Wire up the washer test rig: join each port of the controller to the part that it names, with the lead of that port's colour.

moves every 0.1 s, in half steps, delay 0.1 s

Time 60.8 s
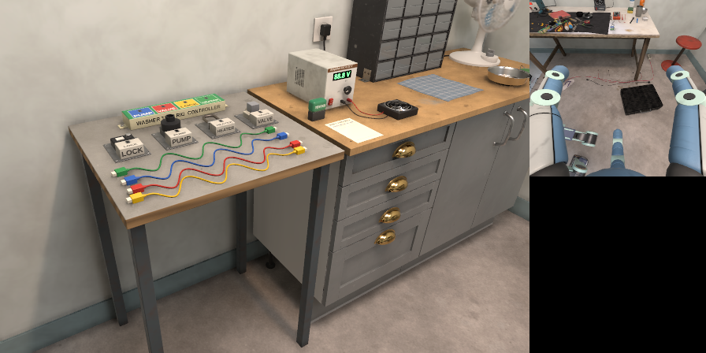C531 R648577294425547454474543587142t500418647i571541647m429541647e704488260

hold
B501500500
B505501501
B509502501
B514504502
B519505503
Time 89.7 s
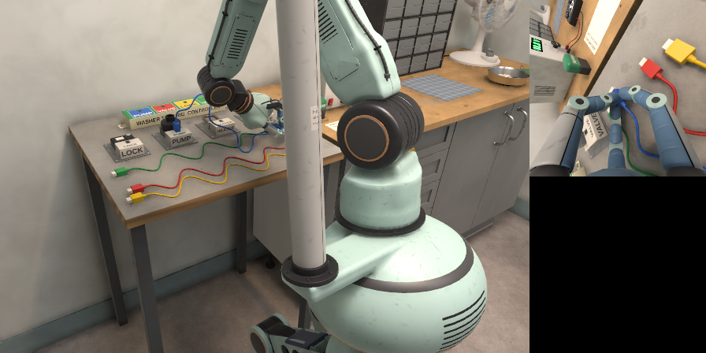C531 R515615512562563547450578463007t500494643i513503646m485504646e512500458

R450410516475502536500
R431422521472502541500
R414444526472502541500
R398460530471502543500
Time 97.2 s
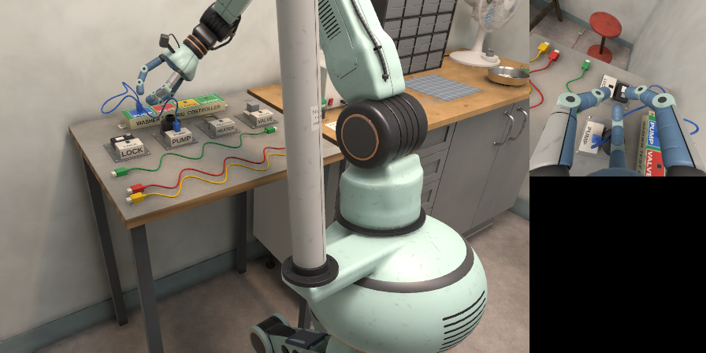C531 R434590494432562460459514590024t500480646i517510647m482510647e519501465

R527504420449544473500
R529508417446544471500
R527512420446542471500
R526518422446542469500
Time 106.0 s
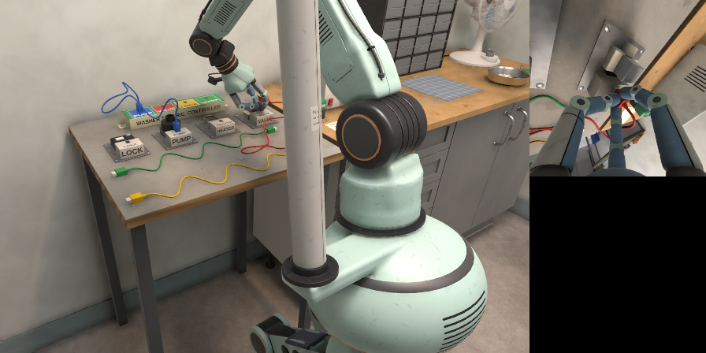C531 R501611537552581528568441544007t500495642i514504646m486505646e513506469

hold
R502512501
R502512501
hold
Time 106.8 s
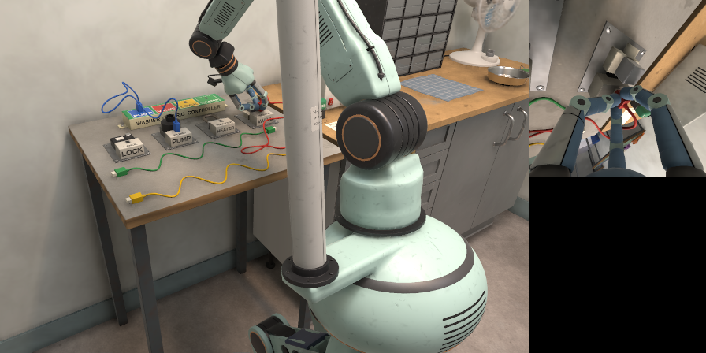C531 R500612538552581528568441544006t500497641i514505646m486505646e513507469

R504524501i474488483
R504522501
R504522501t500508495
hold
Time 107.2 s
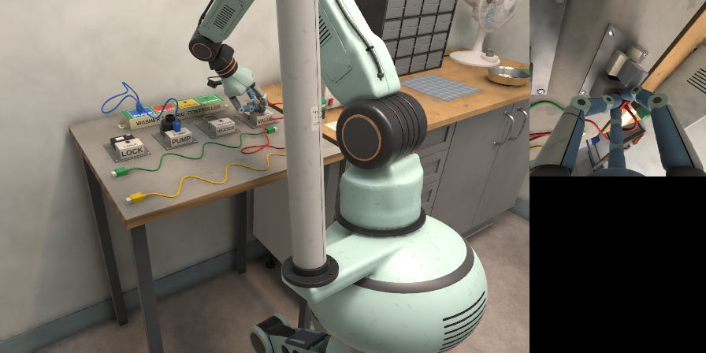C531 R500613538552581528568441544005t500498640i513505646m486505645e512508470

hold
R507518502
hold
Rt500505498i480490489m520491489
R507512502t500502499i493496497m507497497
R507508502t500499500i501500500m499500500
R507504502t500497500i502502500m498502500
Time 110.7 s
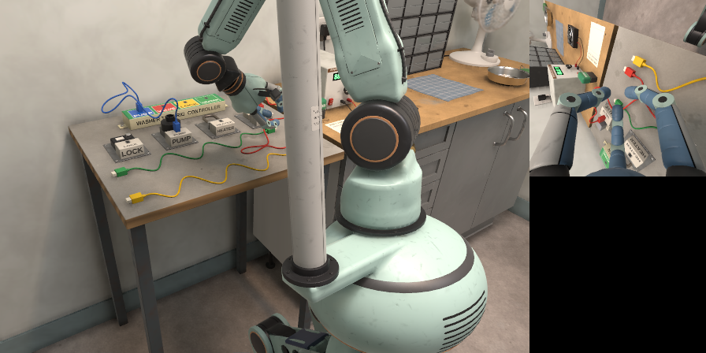C531 R510601491561564546438575477025t500480647i518510647m482510647e523490444

R508542506486498481500
R507522510
R504510507
R503504503500502500500
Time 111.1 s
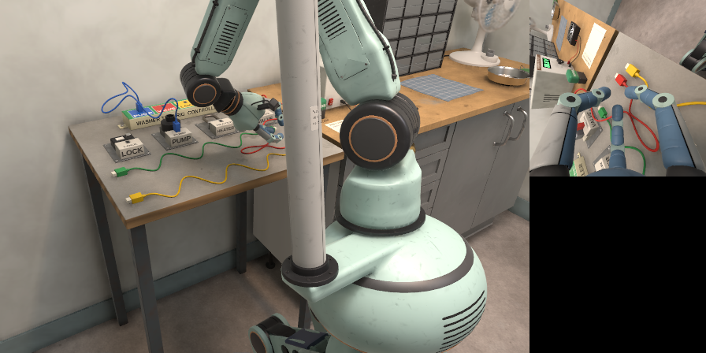C531 R512609492568560543450580468025t500480647i518510647m482510647e511497450

hold
hold
hold
R507512504
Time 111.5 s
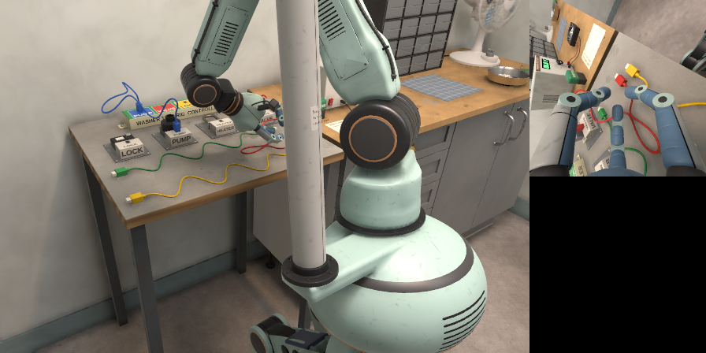C531 R512610492568560542449580468025t500480647i518510647m482510647e511497450

R518526512501504502500
R530538517501506502500
R537542521501506502500
R537530523
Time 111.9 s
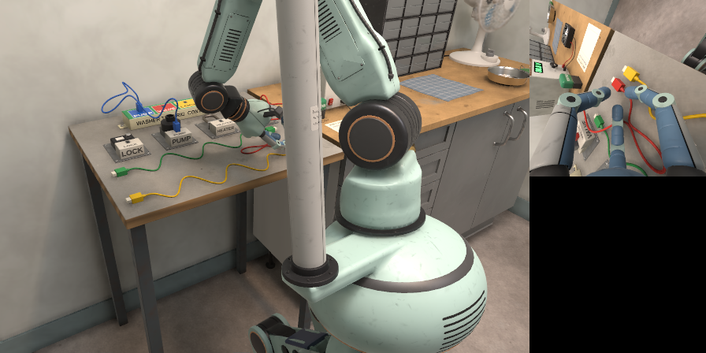C531 R517616495569560540448580470025t500480647i518510647m482510647e509499453

R536514523
R533504520
R528500517500500500500
R512504507
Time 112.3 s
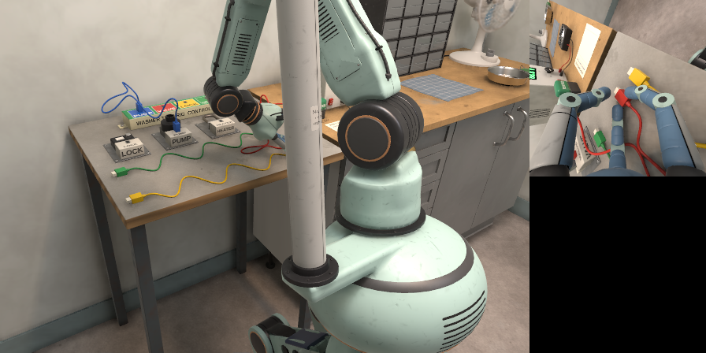C531 R524619500569561540447580470025t500480647i518510647m482510647e510501458

R497506497
R493508496
R498510499
hold
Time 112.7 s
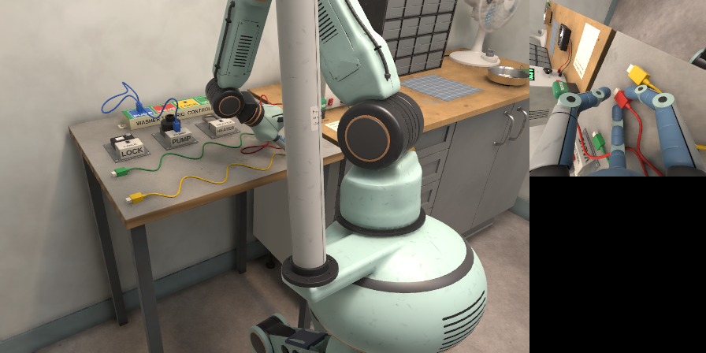C531 R525620500569560540447580470025t500480647i518510647m482510647e510502458

hold
R500502500i500502500m500502500
hold
Rt500505500i496500501m504500501
Ri491497501m509497501
Rt500505500i496499501m506498501
Rt500505500i499501500m501501500
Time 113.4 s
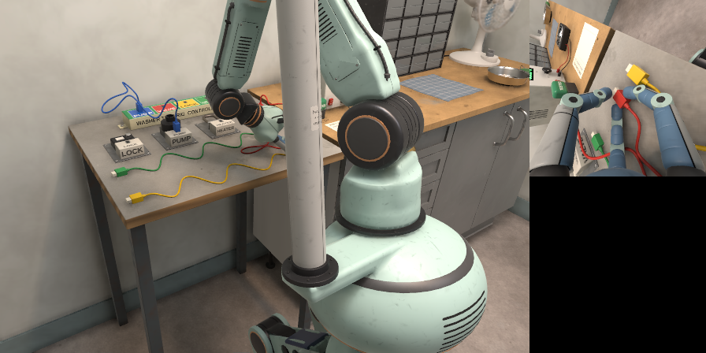C531 R524621500569560540447580470019t500483647i516507647m484508647e510502459

Rt500501500i495499498m505499498
Rt500504497i489496495m510496495
Rt500508495i483493492m517492492
Rt500513493i477489487m523489487
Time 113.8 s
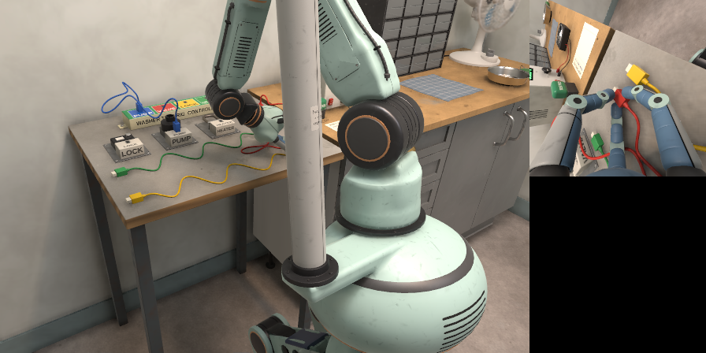C531 R524621500569560540447580470015t500487646i515506647m485506647e509502459

Rm523491487
Ri477493487
Rt500505497
R500502500
hold
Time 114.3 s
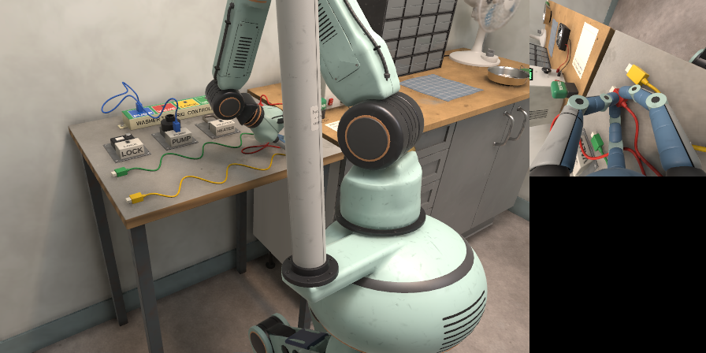C531 R525621500569560540447580470007t500494643i514502647m486503647e509502459

R500502500
R500502500i477494487
R500502500
R500498500
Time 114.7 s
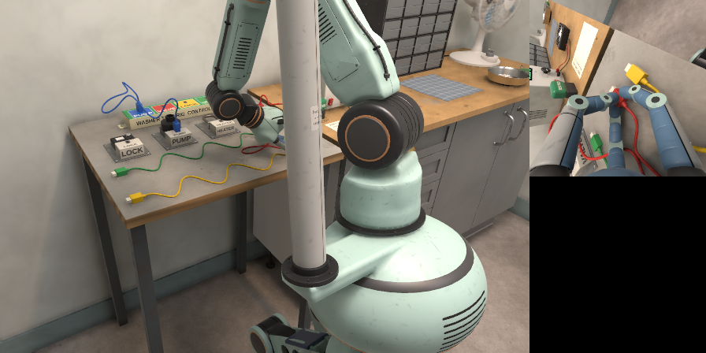C531 R525621500569560540447580470007t500493643i514502647m486503647e509503459

R500484500
R498468501499500502500m523494487
R491446505494500508500
R482428511488500518500
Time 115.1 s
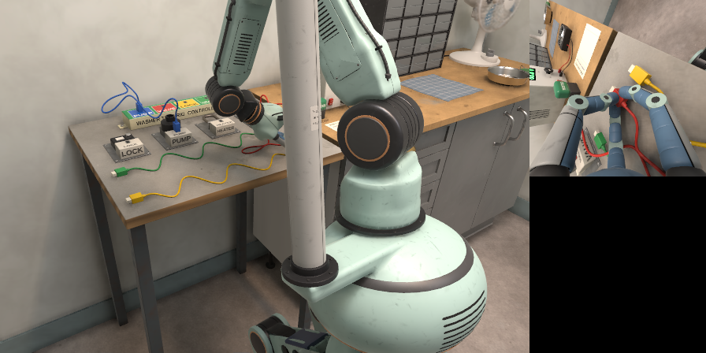C531 R524618500568561540447579470007t500493643i514502647m486503647e512500457

R468412519483500528500i476495487
R452404528477500537500
R434422537474500542500
R418444548473498545500
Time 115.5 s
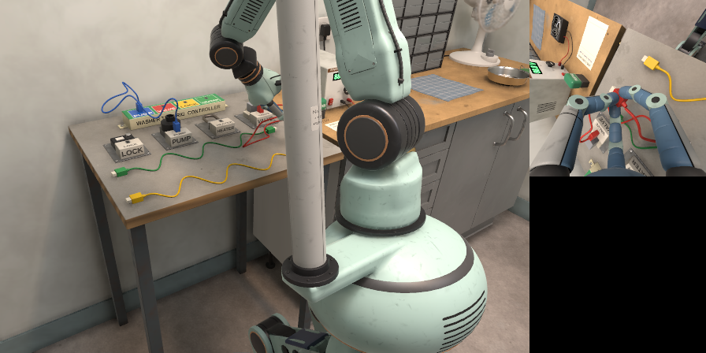C531 R517600503554578531432563461007t500493643i514503647m486503647e529488446

R405462555473498545500
R401476555474498542500
R399486555476498540500
R401492555476498540500m523495487
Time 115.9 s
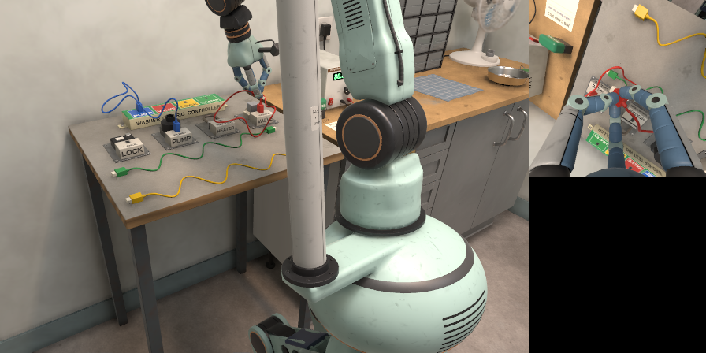C531 R497591514525596514418529451007t500494642i514503647m486503647e531488448

R401498555478500539500i476495487
R400502557478500539500
R399506555477498537500
R399510555477498537500t500504498m524495487
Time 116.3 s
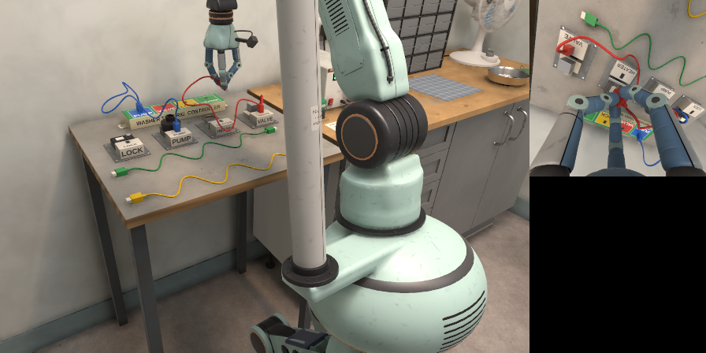C531 R474589525496600497414496449007t500494642i514503647m486503647e524496461

R399514555476500540500
R400516553476500540500
R399524555476500540500i476496487
R404536552477500537500
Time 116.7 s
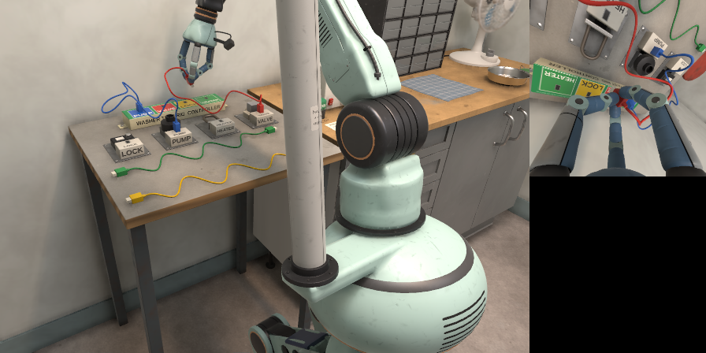C531 R451590537469593480421463451007t500494643i514503647m486503647e516512478

R426554539482500532500
R449566527486500525500
R471560514492500515500
R487550504t500506497i478492487m522492487
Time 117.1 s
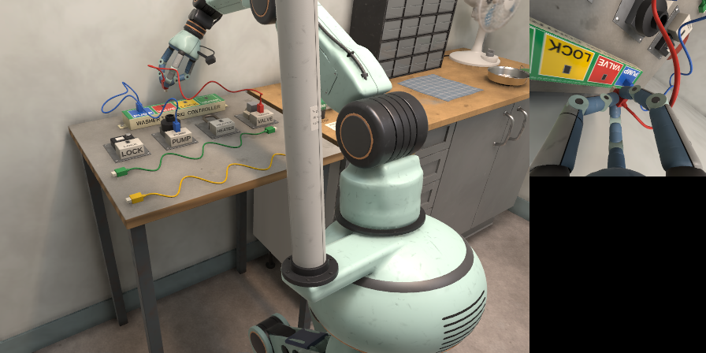C531 R434599546449580468433440457007t500494643i514503647m486503647e510535491

R498530499499502502500
R499516498
hold
R500504500
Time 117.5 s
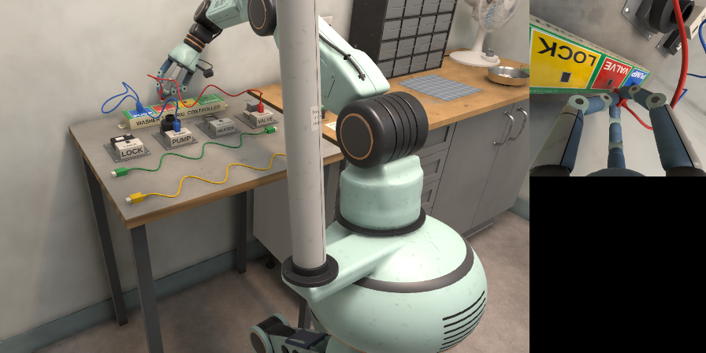C531 R433606546446578467434437458007t500494643i514502647m486503647e509539493

hold
hold
hold
R501510496499498498500
R502518493
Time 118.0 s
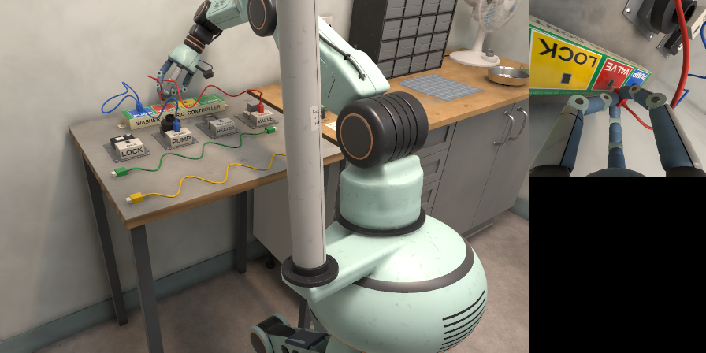C531 R433607546447578467434437458007t500494643i514502647m486503647e509539493

R501518496
R499512498
R500510500
R500512500
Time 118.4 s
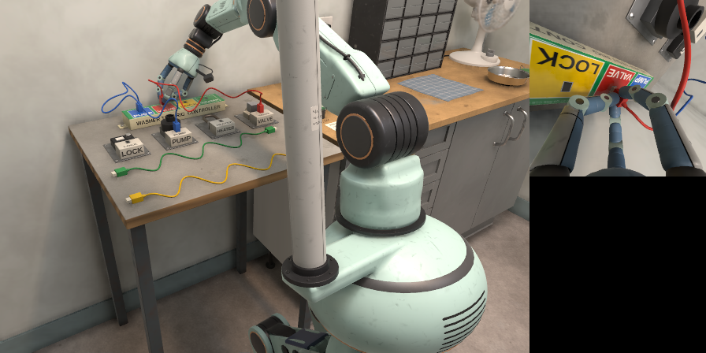C531 R433610545447578467434438458007t500494642i514503647m486503647e508540493

R499512498t500506497
R499514498i477492487
hold
R498514499
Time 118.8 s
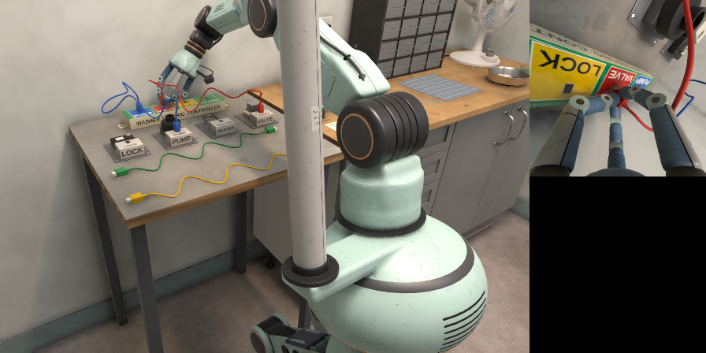C531 R433610545447578467434437458006t500495642i514503647m486503647e508540494

hold
hold
R498516499t500507496i475490485m525490485
R498520499t500509494i472489482m528488482
R498522499t500509494m528488481
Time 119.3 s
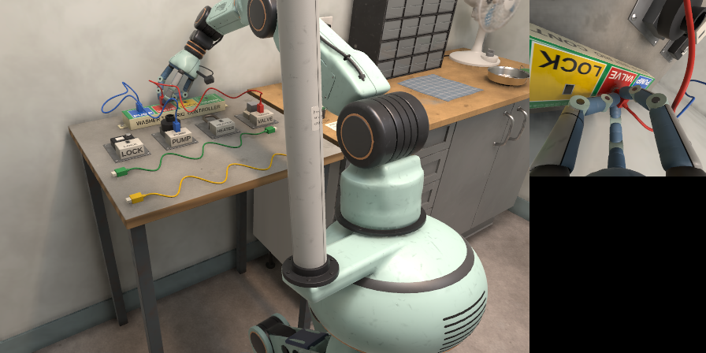C531 R433611545447578467435437458006t500495642i514503647m486504647e508540494

R498526499
R497528497
R497528497
Rt500507496i472488481
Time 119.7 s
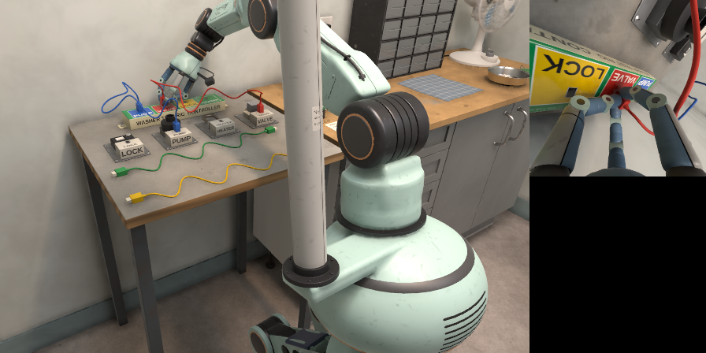C531 R433612546447578467435437458005t500497640i514504647m486503646e508541494

hold
hold
R495514497t500505498i474489484m525489484
R495510497t500496502i486495492m514496492
R495506497t500486505i499503498m501503498
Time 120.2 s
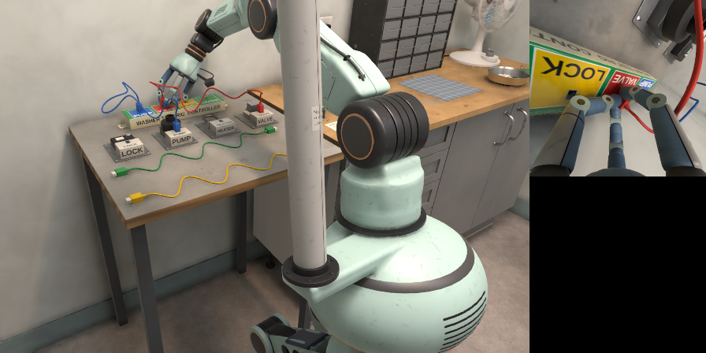C531 R433612545447578467435437458005t500497641i514504647m486504646e508541494

R498502499t500483506i504506500m496506500
R502486501t500483506i504507501m496507501
R507468504t500485505i504507501m496507501
R511444501501506502500t500488503i502504500m498504500
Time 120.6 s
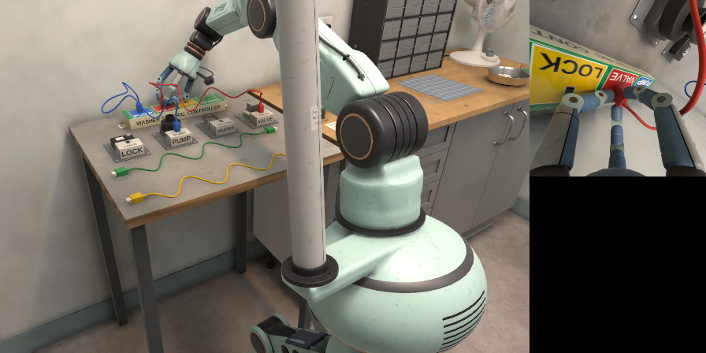C531 R433610545447578467434438458022t500482646i517509647m483509646e508540494

R511426495499516504500t500498500i500501500m500501500
R511432478484534500500t500503499i499499500
R509452464463550496500m501499500
R508468454450558493500
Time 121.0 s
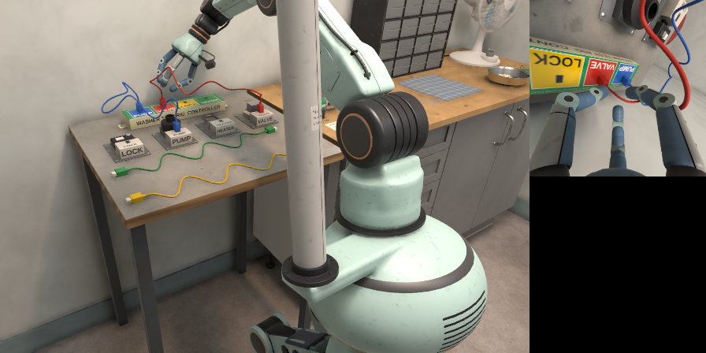C531 R435597543441575471428434476027t500477647i518511647m482511646e512528489

R509476443446558492500
R512484432443556489500
R512488424440554488500
R514492415440554486500
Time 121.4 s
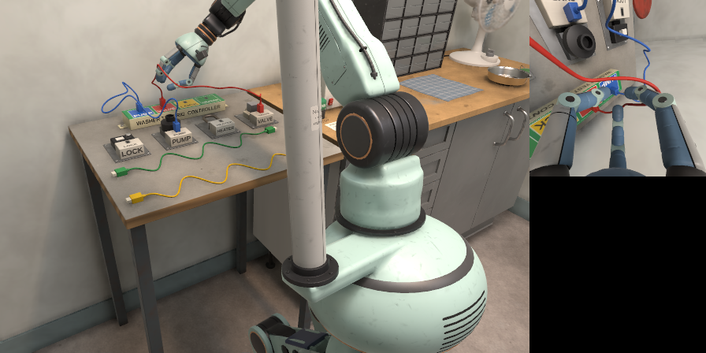C531 R437592530432567469427442535025t500479647i517510646m482511646e517515481

R515494411440552486500
R517494404437550484500
R516496402439548482500i503500500
R515498398439548482500i504500501
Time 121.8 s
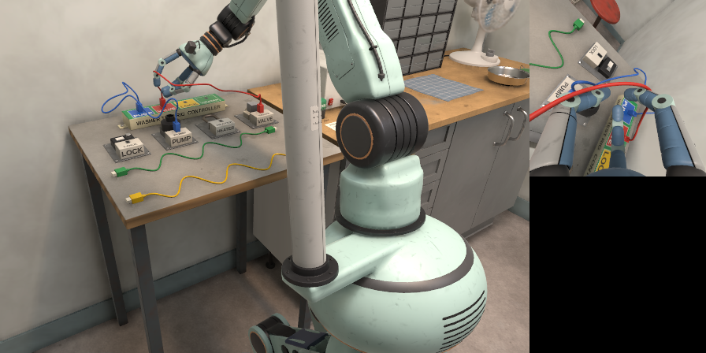C531 R440591510427560468446477581024t500479647i514511646m482511646e522503471

R515498396441546481500i506499501
R516496392441542481500i510495502
R516496386443540481500i514493503
R513496376446540478500t500495501i517488504
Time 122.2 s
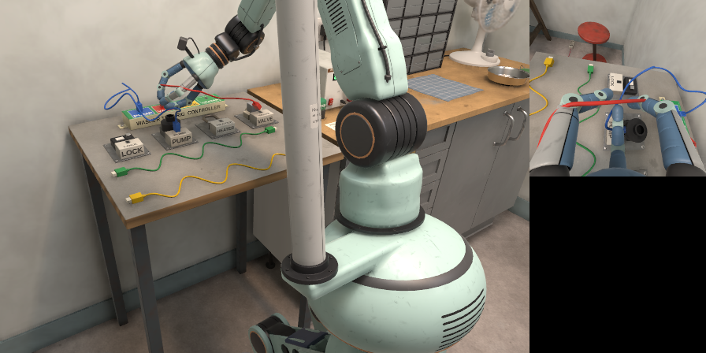C531 R444591490424555466477525594024t500482646i511519645m482511646e526495461

R518502385445542476500i510491501
R518512400443540474500i503496500
R515518404443536474500i497500499
R514530401442536471500t500501500i494503499
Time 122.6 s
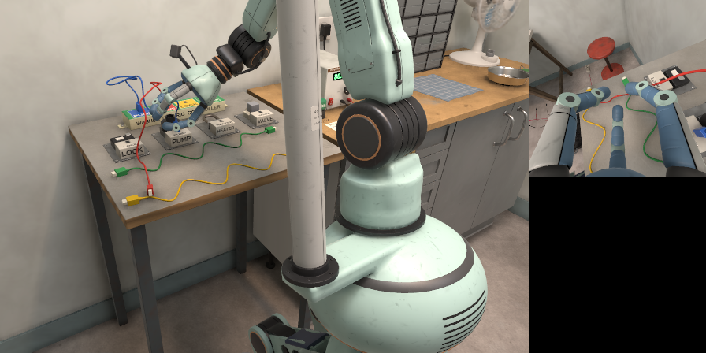C531 R447592466423555467513563576028t500479647i524507647m482511646e531489449

R513544407443532468500
R509560427452526468500
R504568449461518471500
R498558463473506478500
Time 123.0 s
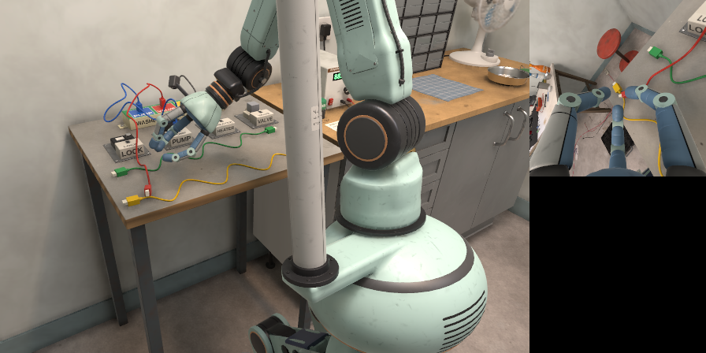C531 R449603447429559462544580541025t500480647i518510647m482511646e529489447

R493538475486498487500
R493522483
R497510490
R499504496500500500500
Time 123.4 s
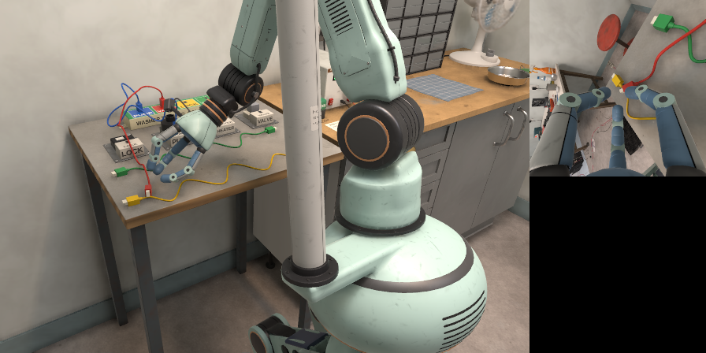C531 R448611442433560456550580533025t500480647i518510646m482511646e521493452

hold
hold
hold
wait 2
R492504494500502500500
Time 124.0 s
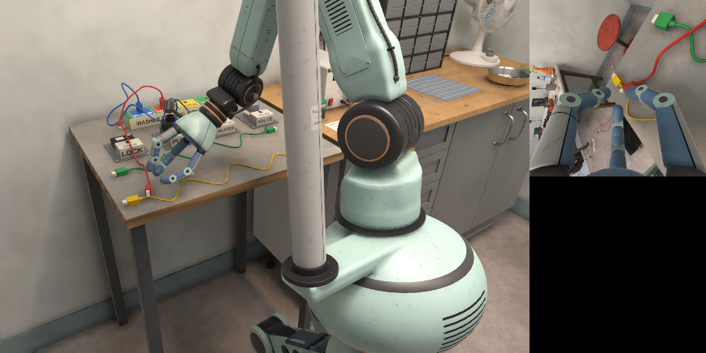C531 R448611442433560456550580533025t500480647i518510646m482511646e520493452

R484510486500504500500
R473518476500506500500
R465524470500506500500
R463526471500506500500
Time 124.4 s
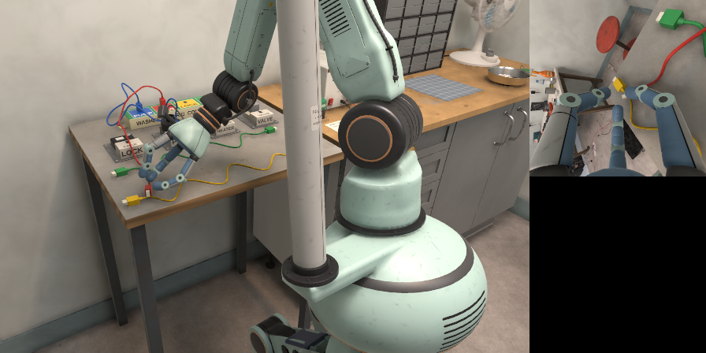C531 R444614438432560459551580531025t500480647i518510646m482511646e517495452

R466526476
R474522482
R482518488i499504501
R490512494
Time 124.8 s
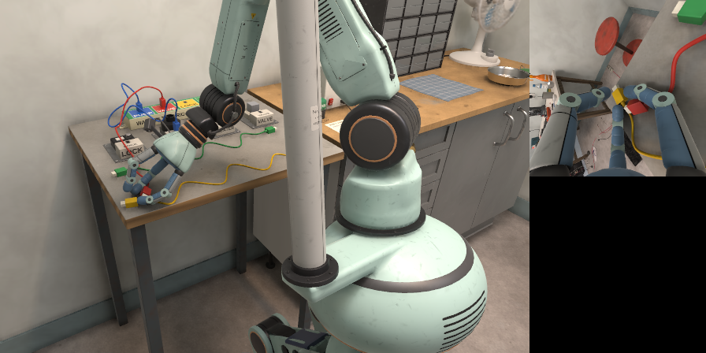C531 R437619433431560460552580531025t500480647i518509646m482510646e509499451

R498510499
Ri499501500
R498504501
Ri499503501
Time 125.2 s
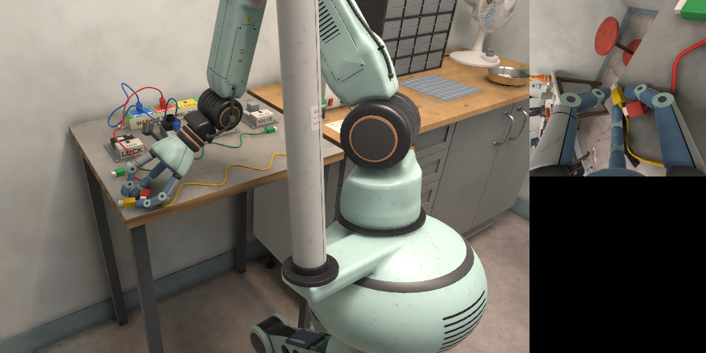C531 R437620433431560460552580530024t500480647i518509646m482509646e507500452

Rm501502501
R500500500i500504501
R500494500
R498490499498502501500i500504500m501503500
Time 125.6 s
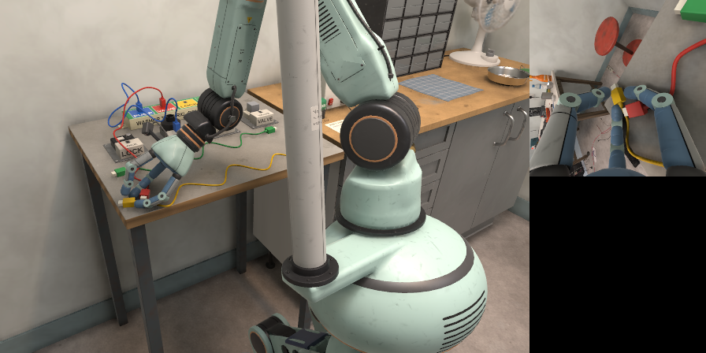C531 R437620433431560460552580530024t500480647i517509647m482509647e507500452

R497490497498512501500i500503500
R498494494500524500500i500499500m501500500
R498498492502530499500i500498500m500499500
R498500492500532500500
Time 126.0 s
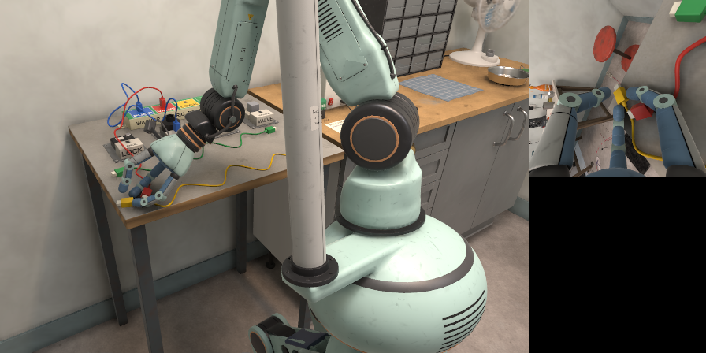C531 R436619432427560468555580524026t500480647i518512647m483512647e508498450

R498500492500530500500
R498500492500526500500
R499504496500516500500
R499508498
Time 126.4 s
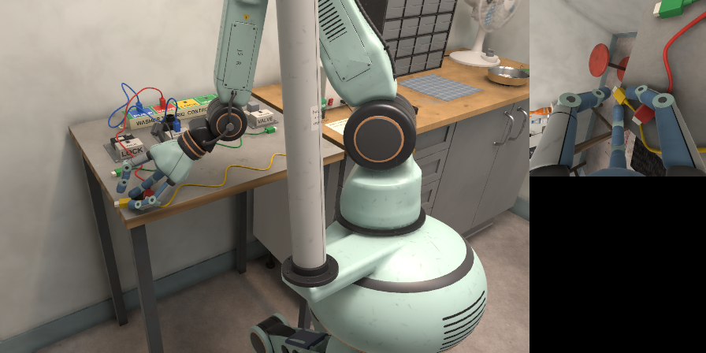C531 R435619431422560483559580512025t500480647i518511647m482511647e507497445

R498508501
R500508500
hold
hold
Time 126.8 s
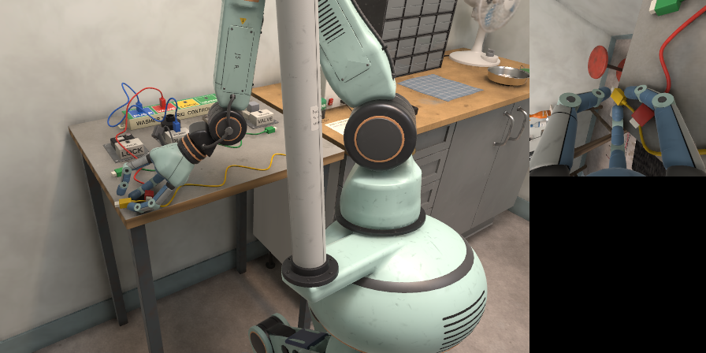C531 R435620431422560484559580511024t500480647i518509647m482510647e506498444

R500502500
Rm500501500
R500500500
R500494500i500502500
R500488500i500502499
R495490497
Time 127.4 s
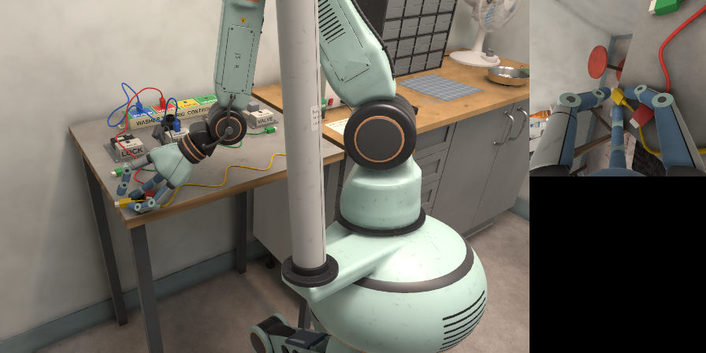C531 R435620431422560484559580511024t500480647i518510647m482510647e506498444

R488496495
R491504496i500500501
R496508499i500499501
R501508502
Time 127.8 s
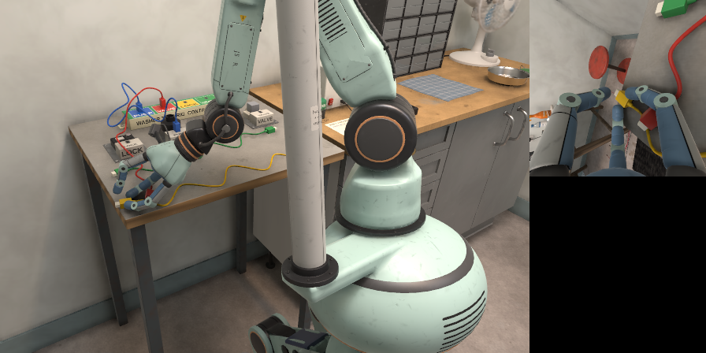C531 R434619431422560484559580511025t500480647i518511646m482510647e506498444

R501508502
hold
hold
Ri500501500
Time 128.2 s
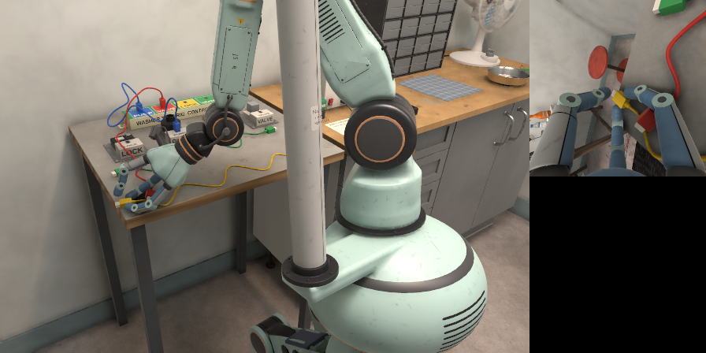C531 R434620431422560484559580511024t500480647i517509647m482510647e505499444

hold
Rt500505500i495498500m504498500
hold
Rt500505500m505498500
Rt500505500i500501500m500501500
Rt500503500i498500499m502500499
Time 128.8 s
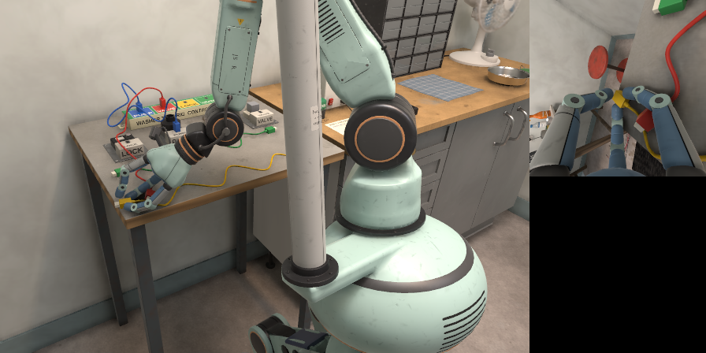C531 R434620431422560484559580511019t500484647i515508647m484508647e505499444

Rt500503498i492497496m507497496
Rt500507496i486493493m514493493
Rt500511493i480489489m520489489
Rt500510494i480490489m520490489
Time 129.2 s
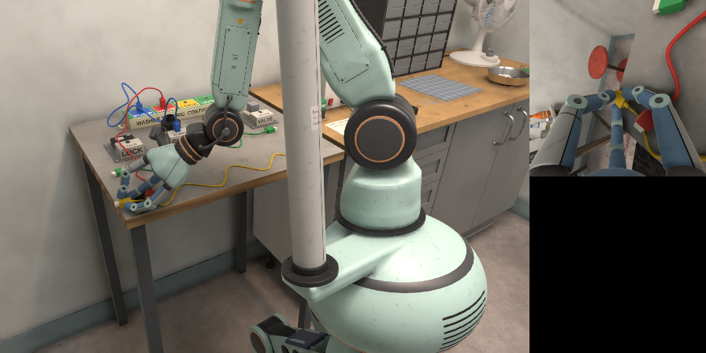C531 R434620431422560484559580511013t500489645i514506646m484507646e505499444

Ri480493489m520493489
Rt500505497
R494502502
R490502503
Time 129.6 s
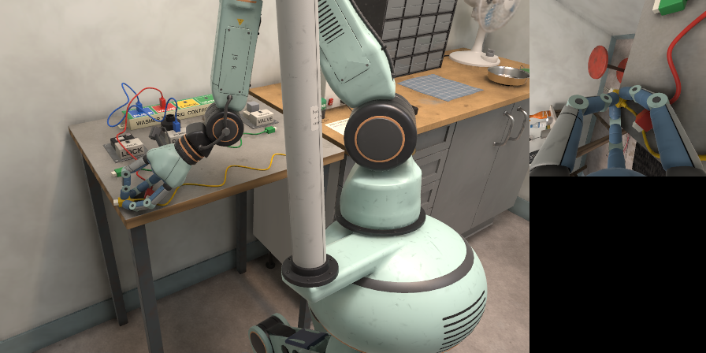C531 R434620431422560484559580511008t500494642i514503646m485504646e505499444

R488502503
R490502503m521495489
hold
R498498501501500502500i480495489
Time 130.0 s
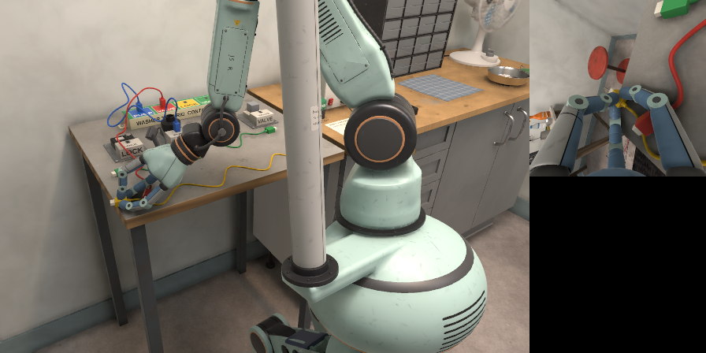C531 R432621431422560484559580511008t500494642i514503646m485504646e504500444

R496484501502500506500
R495466504500500508500t500504498i479495489
R495444512494496514500
R498424523483492521500
